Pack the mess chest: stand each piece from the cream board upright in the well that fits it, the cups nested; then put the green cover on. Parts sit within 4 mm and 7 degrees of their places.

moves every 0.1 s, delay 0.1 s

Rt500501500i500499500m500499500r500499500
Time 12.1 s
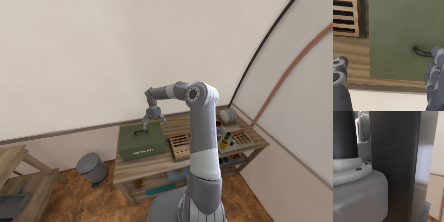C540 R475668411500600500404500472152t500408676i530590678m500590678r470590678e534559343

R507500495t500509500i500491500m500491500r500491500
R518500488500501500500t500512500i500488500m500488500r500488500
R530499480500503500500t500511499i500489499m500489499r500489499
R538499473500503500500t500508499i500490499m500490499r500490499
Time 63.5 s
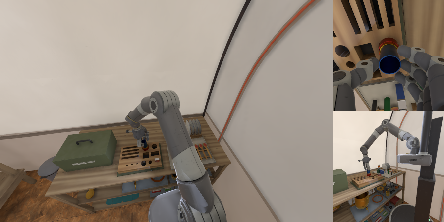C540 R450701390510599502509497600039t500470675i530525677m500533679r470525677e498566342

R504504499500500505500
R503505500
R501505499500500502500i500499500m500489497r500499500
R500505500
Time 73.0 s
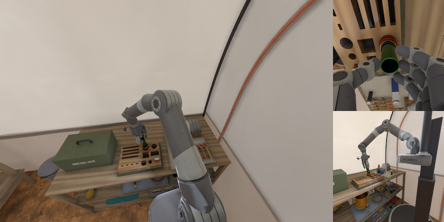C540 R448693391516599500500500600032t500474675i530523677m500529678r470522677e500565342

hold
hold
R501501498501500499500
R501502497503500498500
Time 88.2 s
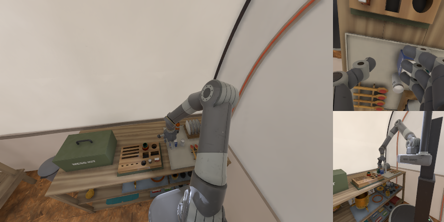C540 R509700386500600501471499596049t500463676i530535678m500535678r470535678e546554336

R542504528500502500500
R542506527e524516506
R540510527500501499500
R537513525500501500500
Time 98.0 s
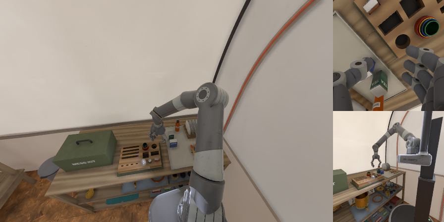C540 R485693393499600501412499547060t500458676i530541678m500540678r470540678e544561344

R524502529500482500500
R524502529500482499500
R524504529500482499500
R523506529500482500500
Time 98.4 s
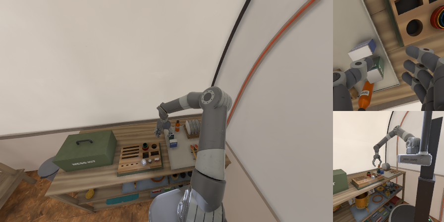C540 R495694406499600500402499522060t500458676i530541678m500540678r470540678e551567347

R524508528500482500500
R524512528501483499500
R522517526501484499500
R515519519500488500500e506523510
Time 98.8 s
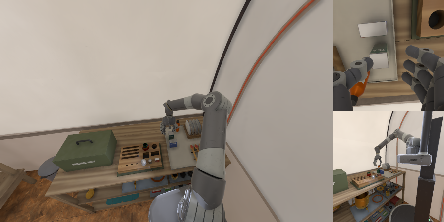C540 R506697418500600500400500495060t500458676i530541678m500540678r470540678e555575351

R508518511500493500500e504518507
R503511504e501509504
Re500502501
R500500500
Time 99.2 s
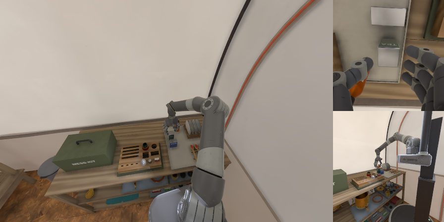C540 R510704424500600499402500482060t500458676i530541678m500540678r470540678e557583354

hold
hold
hold
R500509500
R500519500501500500500
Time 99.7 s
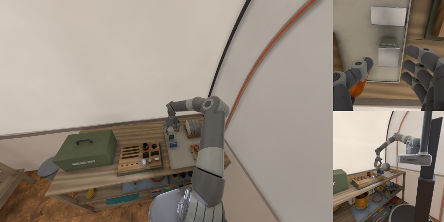C540 R510704424500600500402500483060t500458676i530541678m500540678r470540678e557583354

R499522500
R500518500t500504500i500496500m500496500r500496500
R500510499t500512500i500488500m500488500r500488500
R500505499t500503499i500499500m500499500r500499500
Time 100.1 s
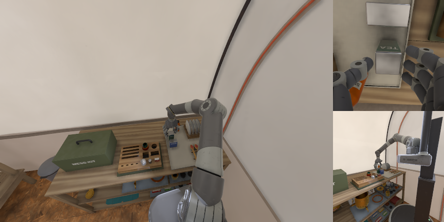C540 R510713424500600500402500483059t500458676i530540678m500540678r470540678e556587357

Rt500502500i500498500m500498500r500498500
Ri500495500r500495500
Ri500495500m500499500r500495500
Ri500495500r500495500
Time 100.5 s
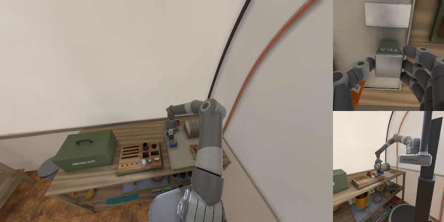C540 R510714424500600501402500483050t500463676i530534678m500535678r470534678e556588357

Rt500504499i500499500m500499500r500501500
Rt500509498i500498499m500496499r500499499
R501498500t500513497i500496499m500494499r500496499
R500487500i500494498r500494499
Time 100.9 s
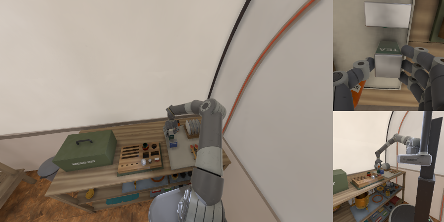C540 R510714424500600501402500483048t500463676i530532678m500534678r470532678e556588357

R498473499t500511497i500492498m500493499r500493499
R493462494500500499500e500476489
R486456488
R478459482500500499500
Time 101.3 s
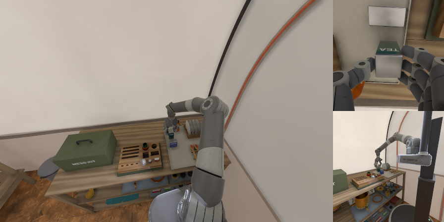C540 R509704423500600501402501483045t500465675i530532678m500534678r470531678e556581354

R471466475500500498500
R466476470
R463483468500500498500
R462489467500500497500e480486495
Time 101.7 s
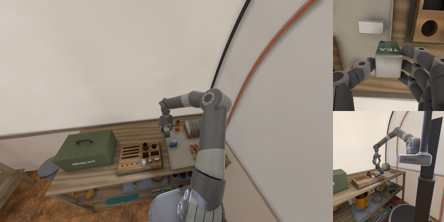C540 R497689412502600502402503483045t500465675i530532678m500533678r470531678e551568348

R461493467
R461497466499500498500
R461499466500500497500
R460501466
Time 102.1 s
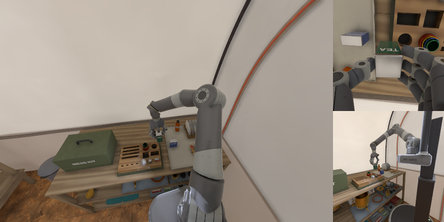C540 R481686398506600502402506483045t500465675i530532678m500533678r470531678e541563345

R461503466500500498500
R462506467500500498500e473502502
R462510467500500498500e472506504
R467519470e471511507
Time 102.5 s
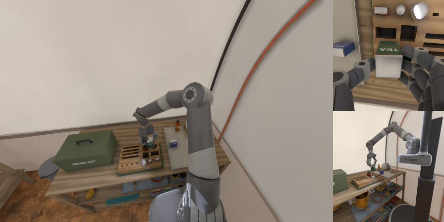C540 R463687383510599503402510483045t500465675i530532678m500533678r470531678e529561345

R473527477500499499500e473515509
R485527487e481516510
R495521495e491513508
R501512499
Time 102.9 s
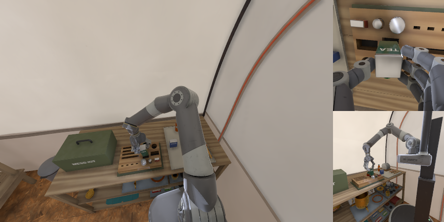C540 R452698372512599503402513482045t500465675i530532678m500533678r470531678e518567348

R501504500
hold
hold
hold
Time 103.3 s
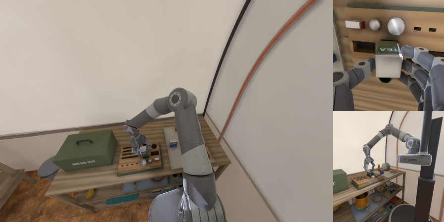C540 R452701372512599503402512482045t500465675i530532678m500533678r470531678e517569350

hold
R501500499503501501500
R502501497505502502500
R501502496
R501504498501500500500
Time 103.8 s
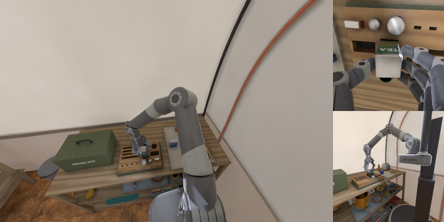C540 R452701372510599506402511484045t500465675i530532678m500533678r470531678e517567348

R499505501
R498504500
R499503499
R500504500
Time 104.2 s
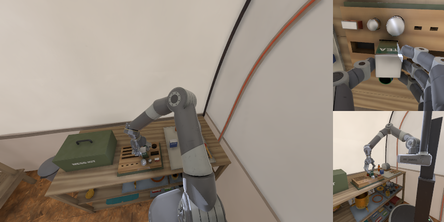C540 R452703371510599507402511484045t500465675i530532678m500533678r470531678e516568349

R502504501500500502500
R504503501500500504500
R505503500499500505500
R505503500499500505500
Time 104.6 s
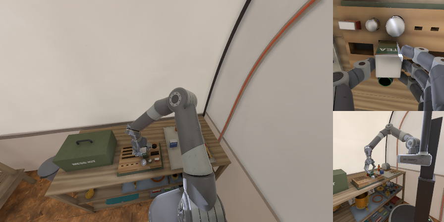C540 R453705372507599507402508484045t500465675i530532678m500533678r470531678e518568349

R505504501499500505500
R504504501499500504500
R503504500
R501505500500500501500
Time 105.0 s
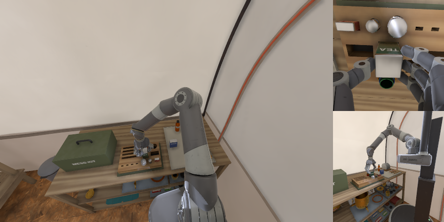C540 R454707372500600506401501484045t500465675i530532678m500533678r470531678e523569351

R500506499500500501500
R501505499500500501500
R501505500
R501505501500500501500
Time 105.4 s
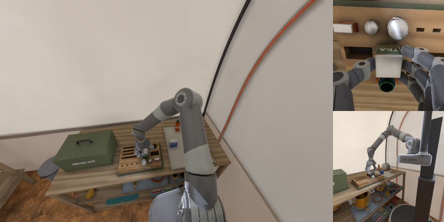C540 R455709372499600505401500484045t500465675i530532678m500533678r470531678e523570351

R500505500
R500505500
R500504500
hold
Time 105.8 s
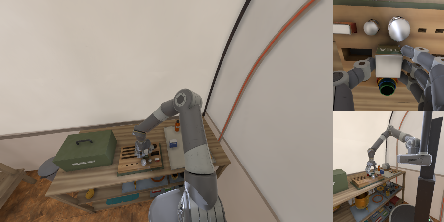C540 R455712372498600505401499484045t500465675i530532678m500533678r470531678e523572352

hold
hold
R500500500t500507499i500496499m500496499r500496499
Rt500501500i500499500m500499500r500499500
Rt500499500i500501500m500501500r500501500
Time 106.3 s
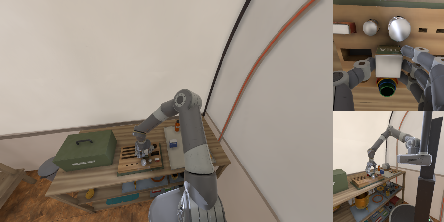C540 R455712372498600505401499484046t500465676i530532678m500533678r470531678e523572353

Rt500498500i500503500m500503500r500503500
Rt500497500i500504500m500504500r500504500
Rt500496500i500506500m500505500r500507500
Ri500504500m500503500
hold
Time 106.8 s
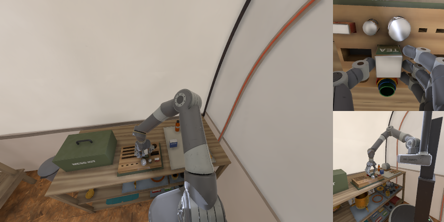C540 R455712372498600505401499484053t500461676i530536678m500538678r470536678e523572353

Ri500501500
hold
R500495500
R501483500e508491495
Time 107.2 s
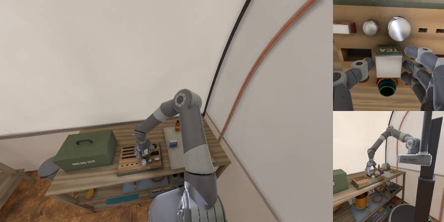C540 R455712372498600505401499484056t500459676i530539678m500539678r470539678e523572353

R504472502500503500500e513485491
R513469506500509500500
R520474510499515500500t500505500i500495500m500495500r500495500
R524482512499518500500
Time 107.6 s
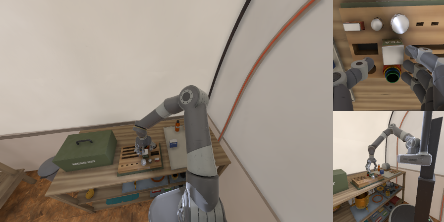C540 R459701374499600506400499494056t500459676i530539678m500539678r470539678e528566349

R524489512499518500500t500505500i500495500m500495500r500495500
R525493512499518500500t500502500i500499500m500499500r500499500
R525495513499518500500t500502500i500498500m500498500r500498500
R524496513499518501500t500503500e515497496
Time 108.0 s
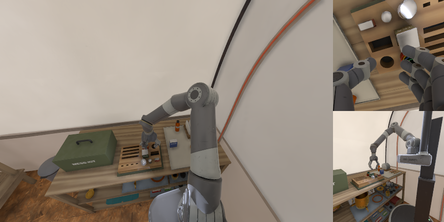C540 R468696378499600505402499518047t500464676i530534678m500534678r470534678e535561345

R524497513500518500500t500501500e515498496
R525498512500518500500e513498496
R524499512499518500500
R525500513499518500500
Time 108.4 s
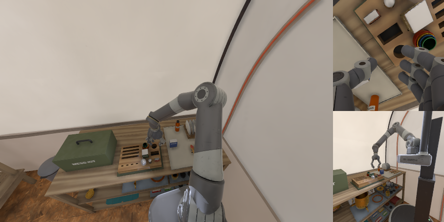C540 R480695385500600504412498547044t500465676i530532678m500533678r470533678e541559343

R525500513499518500500
R524500512500518500500
R524501512500518500500
R525501512499517500500
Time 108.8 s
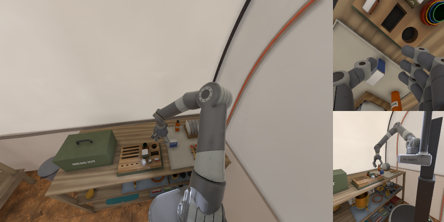C540 R489695390501600503426499567044t500465676i530532678m500533678r470533678e545559342

R525502513499517501500
R525504513500518501500
R524505512500518500500e510505501
R524506512499518500500
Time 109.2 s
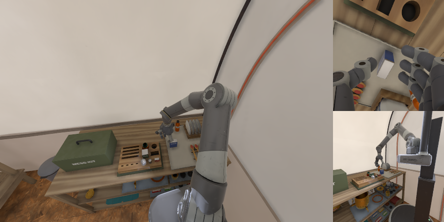C540 R502696396500600502450499587044t500465676i530532678m500533678r470533678e550559341

R524509513499518500500
R524514512500518500500
R521518510500515500500
R514519507500510500500
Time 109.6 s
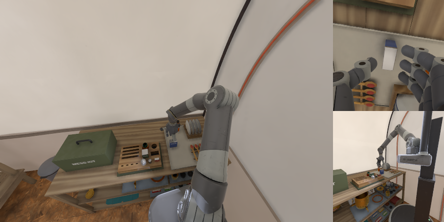C540 R512701402500600500475500597044t500465676i530532678m500533678r470533678e553563343

R507517504500505500500
R503509501
R500503500
hold
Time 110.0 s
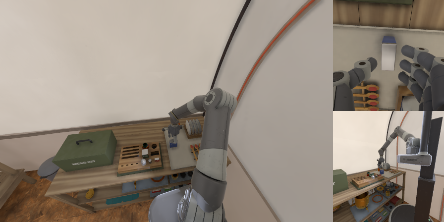C540 R515707403500600500482500598044t500465676i530532678m500533678r470533678e554567346

hold
R500509500
R500518500500501500500
R500521500
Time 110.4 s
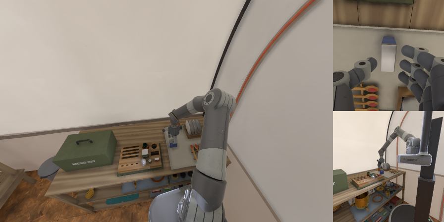C540 R515710403500600500482500598044t500465676i530532678m500533678r470533678e554568347

R500518500t500504500i500496500m500496500r500496500
R500511500t500512500i500488500m500488500r500488500
R500505500t500502500i500499500m500499500r500499500
Rt500506498i500497499m500497499r500497499
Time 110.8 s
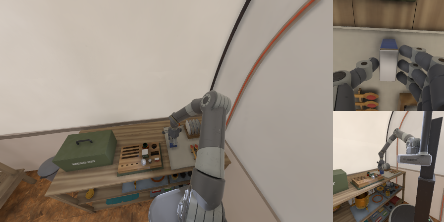C540 R515716403500600500483500599032t500471676i530526678m500526678r470527678e553573350

Rt500508497i500497499m500497499r500497499
R500500500t500511496i500494498m500494498r500494498
Rm500495499
Rt500510498i500495499m500495499r500495499
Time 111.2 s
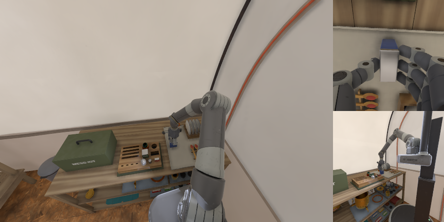C540 R515716403500600500483500599030t500473675i530526677m500526677r470526677e553573350

Ri500495499r500495499
R500497500e503500499
R499486499e504492494
R496472498e502483489
R485462492499500500500e495476485
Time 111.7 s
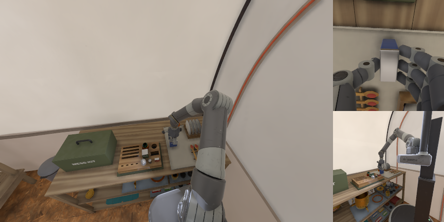C540 R515713403500600500483500599030t500473675i530526678m500526678r470527678e554572349

R473461485498500499500e488476486
R462471479496500499500
R456483475496500499500
R452494473496500499500
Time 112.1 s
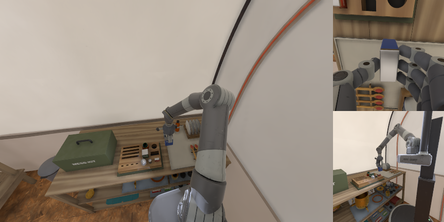C540 R502699396501600497483504598030t500474675i530526678m500526678r470527678e549562344

R451499474495500500500
R452504473495500500500
R456508475496501500500e476509509
R468511482497501500500e482512510
